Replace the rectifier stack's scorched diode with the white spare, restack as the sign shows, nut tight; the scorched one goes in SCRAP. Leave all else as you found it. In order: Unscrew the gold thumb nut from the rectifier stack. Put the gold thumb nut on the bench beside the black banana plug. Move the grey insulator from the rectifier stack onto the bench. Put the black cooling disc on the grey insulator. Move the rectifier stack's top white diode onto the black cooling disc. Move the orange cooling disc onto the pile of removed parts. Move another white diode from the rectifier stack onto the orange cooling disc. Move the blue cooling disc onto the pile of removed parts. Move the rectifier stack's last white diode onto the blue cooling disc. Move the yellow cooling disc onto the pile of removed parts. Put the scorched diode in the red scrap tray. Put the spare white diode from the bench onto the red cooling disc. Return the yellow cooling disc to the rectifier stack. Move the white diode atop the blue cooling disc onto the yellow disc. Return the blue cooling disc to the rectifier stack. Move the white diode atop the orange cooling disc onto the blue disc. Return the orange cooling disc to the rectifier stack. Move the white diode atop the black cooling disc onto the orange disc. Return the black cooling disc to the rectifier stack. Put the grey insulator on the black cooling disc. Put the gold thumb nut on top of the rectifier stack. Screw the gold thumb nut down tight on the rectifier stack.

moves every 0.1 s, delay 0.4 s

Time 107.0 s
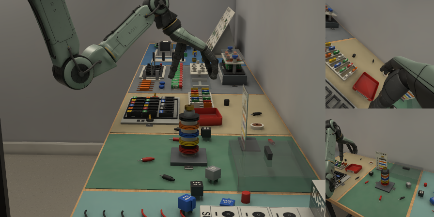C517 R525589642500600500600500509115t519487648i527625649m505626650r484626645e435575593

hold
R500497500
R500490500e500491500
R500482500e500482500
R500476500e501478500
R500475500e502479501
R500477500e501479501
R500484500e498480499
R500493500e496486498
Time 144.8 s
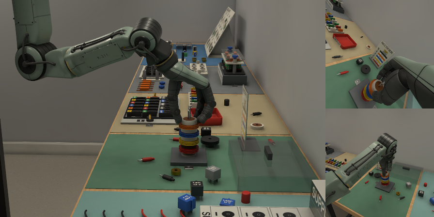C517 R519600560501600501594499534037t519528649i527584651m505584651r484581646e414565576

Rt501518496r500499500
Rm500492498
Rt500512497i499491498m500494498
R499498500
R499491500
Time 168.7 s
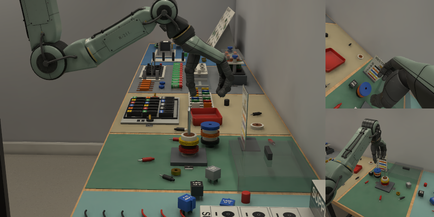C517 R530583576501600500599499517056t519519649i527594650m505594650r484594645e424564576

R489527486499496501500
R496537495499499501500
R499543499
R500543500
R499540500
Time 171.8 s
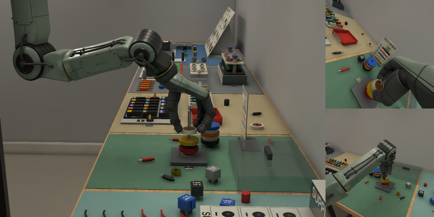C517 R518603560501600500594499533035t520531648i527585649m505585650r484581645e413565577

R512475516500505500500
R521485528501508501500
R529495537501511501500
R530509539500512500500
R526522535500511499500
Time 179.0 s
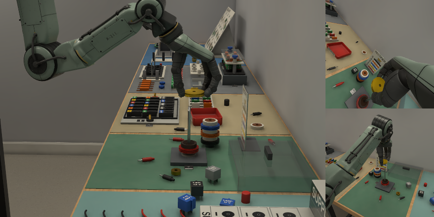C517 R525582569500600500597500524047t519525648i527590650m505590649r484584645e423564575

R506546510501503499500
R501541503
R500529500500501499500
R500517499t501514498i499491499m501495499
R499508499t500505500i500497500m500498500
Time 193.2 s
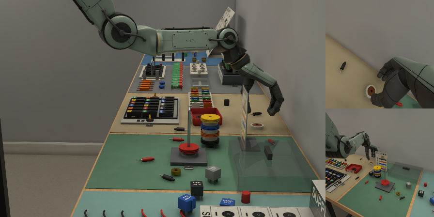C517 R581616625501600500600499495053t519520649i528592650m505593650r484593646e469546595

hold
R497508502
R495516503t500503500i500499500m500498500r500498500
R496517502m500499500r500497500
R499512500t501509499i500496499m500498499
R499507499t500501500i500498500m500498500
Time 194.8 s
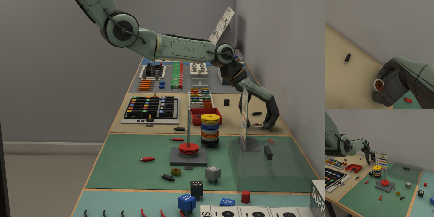C517 R579626625501600500600499495035t520532648i527585650m505587650r484585646e470545596

Rt500515496i499490498m500493498r500498500
hold
hold
R500491500
R500479500
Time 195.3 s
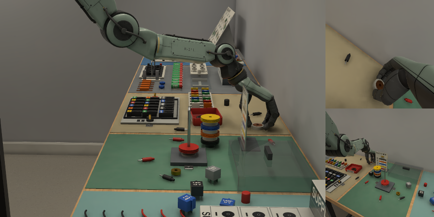C517 R579626625501600500600499495033t520533648i527584649m505586650r484581646e470545596

R497467500
R492460500500499500500
R483462500500497500500
R475468499500496500500
R468473499500496501500
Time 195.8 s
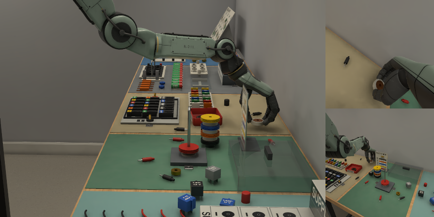C517 R579621625501600500600499495033t520533648i527584649m504586650r484580646e468546596

R462476499500495501500
R457478498500494501500
R453479496500494501500
R452479492500493501500
R453480483500493501500
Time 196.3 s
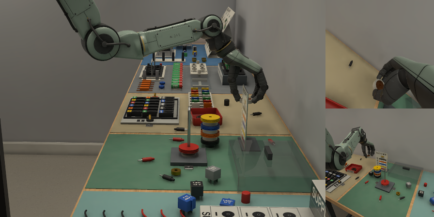C517 R564601624502600500600498502033t520533648i527584649m504586650r484580646e452556591

R457481474500493501500
R463484465500493501500
R470487458500494501500
R477490452500494501500
R482492449499495501500
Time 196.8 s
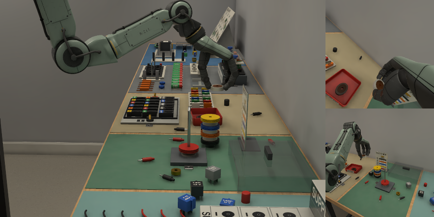C517 R539590617502600500599498514033t520533648i527584649m504586650r484580646e432563583

R484493448499495501500
R485493448500495501500
R485493448500496501500
R485494448499496501500
R486498450499496500500
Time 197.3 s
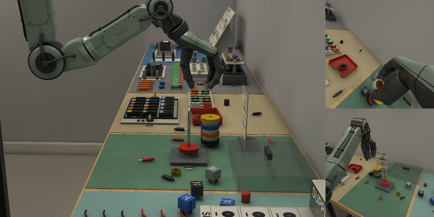C517 R527584591502600500597498525033t520533648i527584649m504586650r484580646e420564577

R487504456499496500500
R491512471
R496515486499499501500
R499509496t499515496m501493498
hold
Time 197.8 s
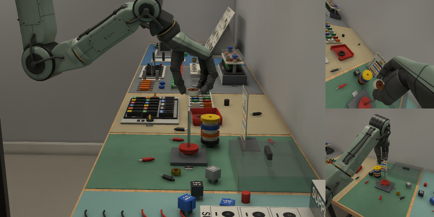C517 R519583564502600501594498533033t520533648i527584649m504586650r484580646e419565575

R501500500
hold
R500501500500500501500
R499504501499500503500
R499507502498500504500
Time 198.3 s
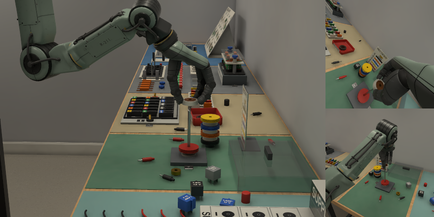C517 R518587560501600500594499534033t519533648i527584649m505586650r484580646e418565575

R500508502498500503500
R501508500
R501508500
R500507500
hold
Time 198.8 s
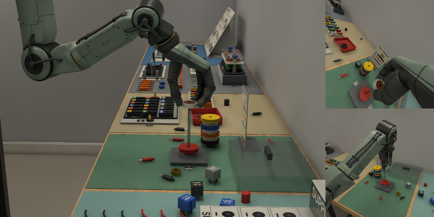C517 R518590561496600498594504534033t519533648i527584649m505586650r484580646e419564575

hold
hold
R499510500501500497500
R498522499502500495500
R498532499
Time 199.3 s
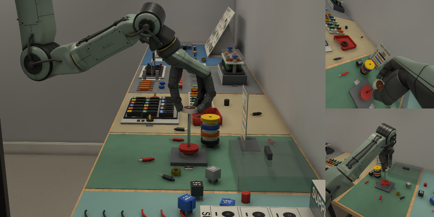C517 R518592561496600498594504534033t519533648i527584649m505586650r484580646e418565575

R499537500
R500539500
R500536500
R499526500
R499516500t501512497i500493499m501495499
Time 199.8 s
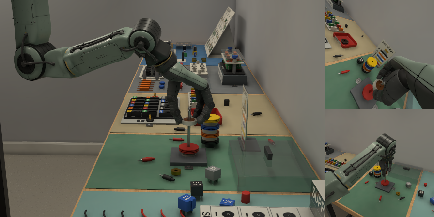C517 R518605560500600500594500534033t519533648i527583649m505586650r484580646e413565577

R500507500t500504500i500498500m500498500
R500502500t500499500i500501500m499500500
Rm500501500r500501500
Rt500499500r500502500
Ri500501500m501501500
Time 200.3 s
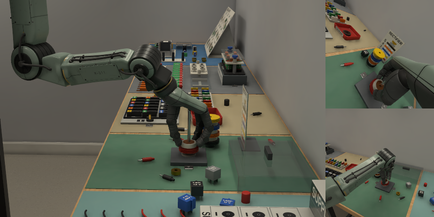C517 R518617560501600500594500534034t519532648i527584650m505586650r484580646e411565578

Rt500497500i500503500m500503500r500504500
Ri500504500
Rt500497500i500503500r500503500
Rt500496500i500501500m500500499r500505500
Rm500499499r500505500
Rt501497500m500498500
hold
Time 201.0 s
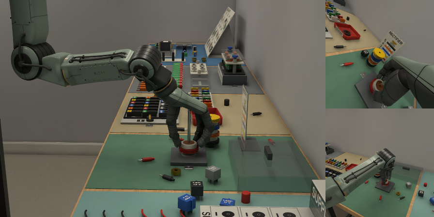C517 R518617560501600499594500534041t519529648i527588650m505590650r484584646e411565578

hold
R499489500t500496500i500503500m500504500r500503500
R499475500t500492500i500507500m500507500r500507500
R501463500t500489500i500510500m500510500r500510500
R501457500
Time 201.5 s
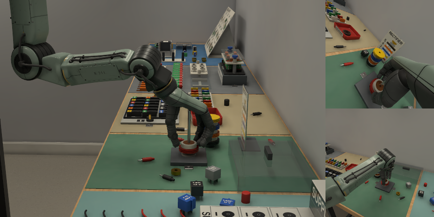C517 R518617560501600499594500534045t519524648i527589650m505588650r484589646e411565578

R500454500
R500455501
R503460503500501500500
R506467507500502500500
R516477520501506501500
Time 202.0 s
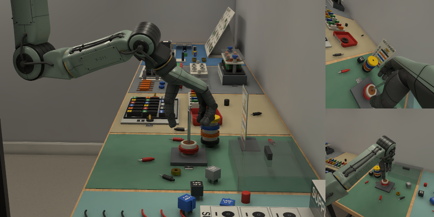C517 R518598560501600499594499534066t519513648i527599650m505599650r484599646e414565577

R526487533501511501500
R532499539500513501500
R532510539500512500500
R525525532501510499500
R516537522501507499500
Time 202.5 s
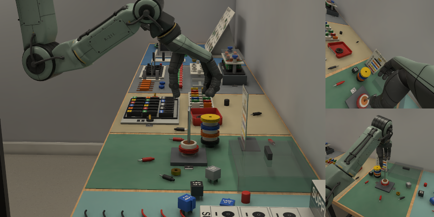C517 R524582569500600500597500524067t519513648i527599650m505599650r484600646e422564575

R507537510
R502529503500501499500
R500516500
hold
R499501499
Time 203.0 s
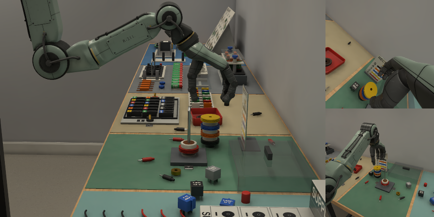C517 R536596584499600500600501509067t519513648i527599650m505599650r484600646e424564577

hold
hold
hold
R500509500
R500518500t500503500i500498500m500498500r500498500
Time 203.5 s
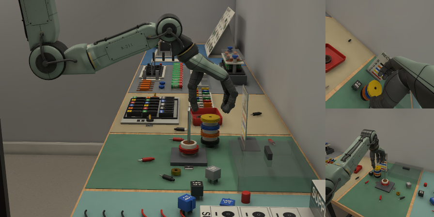C517 R536600584500600500600500508067t519513648i527599650m505599650r484600646e423564577

R499519500t500505500m500499500
R499514500t500511500i500495500m500497500r500498500
R500507500t500502500i500499500m500499500
Rt500498500
hold
Rt500501500i500498500m500498500r500498500
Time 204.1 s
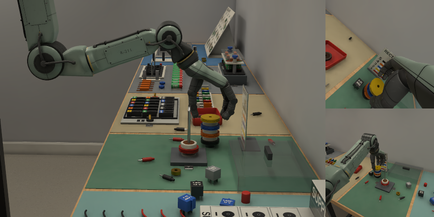C517 R535606584500600500600500508062t520516648i527597650m505598650r484598646e421564577

Rt500506500i500494500m500494500r500495500
Rt500510500i500491500m500491500r500491500
Rt500504500i500495500m500495500r500495500
Rt500498500i500495500m500494500r500495500
Rt500505499i500498499m500498499r500495500
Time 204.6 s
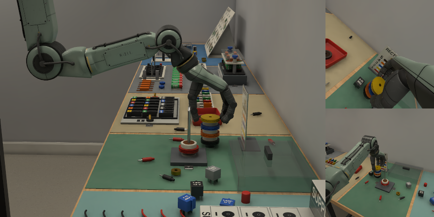C517 R535607584500600500600500508059t519518648i527595650m505596650r484597646e421564577

Rt501514498i500494499m500497499
Rt502522497i500493499m500497499
Rt501519497i500491499m501496499
Rt501518496i499488498m501493498r500498500
Rm501491498
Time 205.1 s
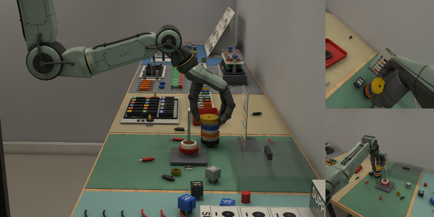C517 R535607584500600500600500508049t519521648i527589650m505589650r484587646e421564577

Rt501517497
Rm500492498
R500499500
R500491500
R500481500
R499468498
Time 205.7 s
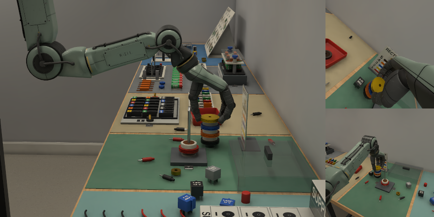C517 R535607584500600500600500508046t520524648i527590650m505590650r484584646e421564577

R496458495500499500500
R491456488500496500500
R485460480500493501500
R478472471500491501500
R473486464500489501500
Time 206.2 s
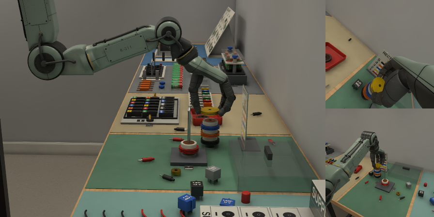C517 R535597583501600500600499509046t520524649i527589650m505590650r484584646e423564577

R472500462500488501500
R474509465500488501500
R483515477500492501500t500519496
R492517489
R497511496
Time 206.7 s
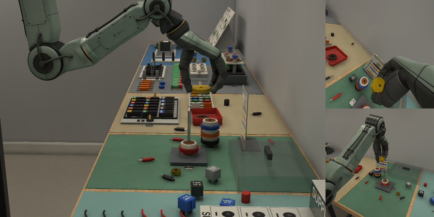C517 R525582569501600500597499524046t520524649i527589650m505590650r484584646e421564575

R499504499500500500500
hold
hold
R502503501498500504500
R503507502497500507500
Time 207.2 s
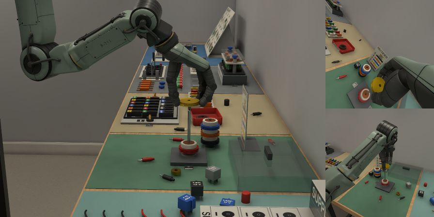C517 R518588560500600500594500533046t519524649i527589650m505590650r484584646e418565575

R503509501498500505500
R502508500
R500507500
R500507500
R500505500
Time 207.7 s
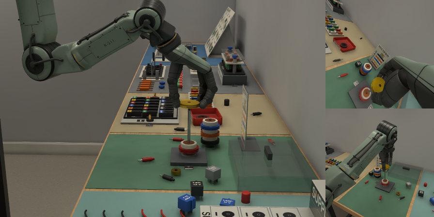C517 R519590560494600498594506533046t519524649i527589650m505590650r484584646e421564574

hold
hold
hold
R499507500501500497500
R498515500502500494500
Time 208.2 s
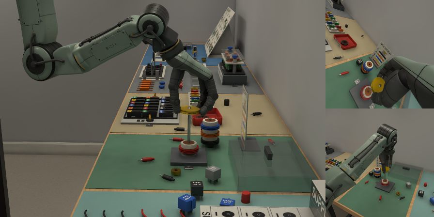C517 R519594560494600497594507533046t519524649i527589650m505590650r484584646e420564574

R498523500
R499528500
R500534500
R500536500500500499500
R500527500
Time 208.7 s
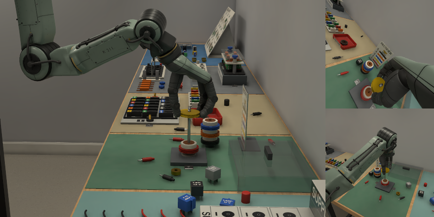C517 R519598560499600499594502534046t519524649i527589650m505589650r484584646e415565576

R499516500t500514498i500492499m500495499
R499507500500500500500t500505500i500497500m500498500
Rt500499500i500501500m500501500
R500500500r500501500
Ri500501500m500501500r500502500
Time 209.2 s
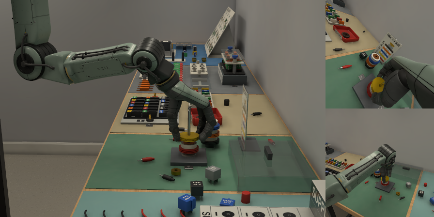C517 R519615560499600500594501534046t519524649i527589650m505589650r484584646e413565577

Rt500499500i500501500m500501500
Rt500498500i500503500m500503500r500504500
Rt500493500i500507500m500506500r500508500
Ri500506500r500511500
Rt500496500i500503500
hold
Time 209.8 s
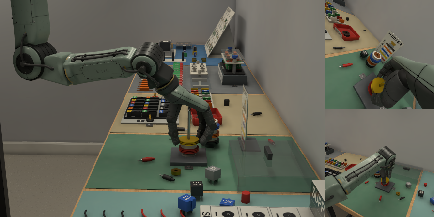C517 R519616560499600500594501534051t519521649i527591650m505591650r484586646e413565577

hold
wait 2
R500488500
R500475500
R501464500
R500457500
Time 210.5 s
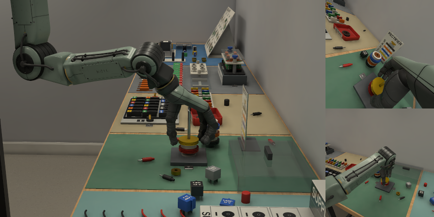C517 R519616560499600500594501534063t519515649i527597650m505597650r484597646e413565577

R500454500
R501455500
R504462504500501500500
R509471511500503500500t500503500i500498500m500498500r500498500
R518481524501508500500t500505500i500495500m500495500r500496500
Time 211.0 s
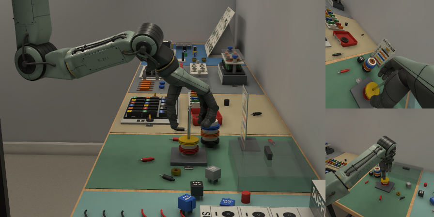C517 R519599560500600499594500534063t519515649i527597650m505597650r484597646e416565576

R527490536501512500500t501507500i500497500m500498500
R530504541500513500500t500501500i500499500m500499500r500499500
R528516538500512499500t500501500i500499500m500499500r500499500
R521531528501509498500t500499500
R513542518501505498500
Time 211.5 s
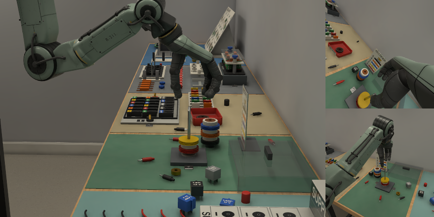C517 R524582568500600500597500525056t519519649i527594650m505594650r484594646e423564575

R505539508500502499500
R501530502500501499500
R500517500
hold
hold
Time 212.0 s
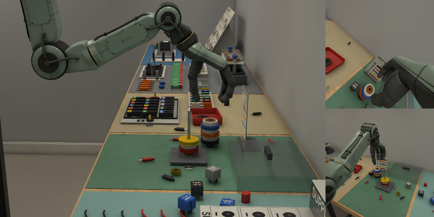C517 R535596584500600500600500509053t519520649i527593650m505593650r484593646e423564577

hold
R500508500
R500515500t500501500i500498500m500498500r500498500
R500516500t500502500i500499500m500499500r500497500
R500512500t501508499i500496499m500497499
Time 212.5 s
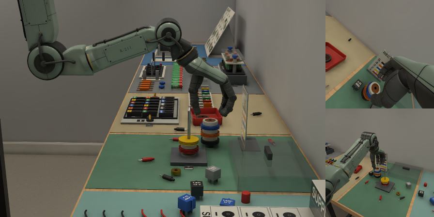C517 R536602584501600500600499508053t519520649i527592650m505593650r484593646e421564577

R500507500t500502500i500498500m500498500
Rt500505499i500496499m500497499
Rt499498500i500500501m500499500
Rt500503500i500499500m500499500r500497500
Rt500508499i500496500m500498500r500494500
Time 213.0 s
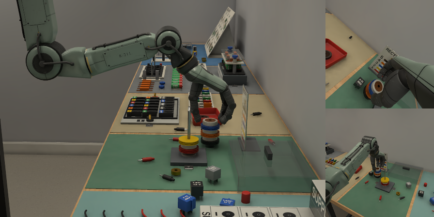C517 R536609584501600500600499508047t520524648i527590650m505591650r484590646e420564577

Rt500501500i500498500r500497500
Rt500502500i500495500m500495500r500495500
Rt500497501i500501500r500494500
Rm500496500
Rt500502500i500499500m501500500
Rt501510498i500493499m500499499
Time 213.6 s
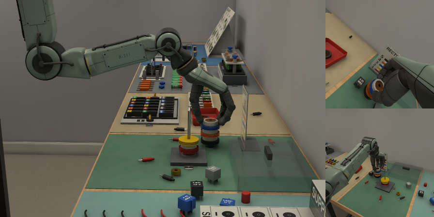C517 R536609584501600500600499508039t520528648i527587650m505587649r484586646e420564577

Rt501517496i500489498m500497499
Rt501518496i500490498m500494498
Ri500489498m500493498
Rr500499500
Rm501492498
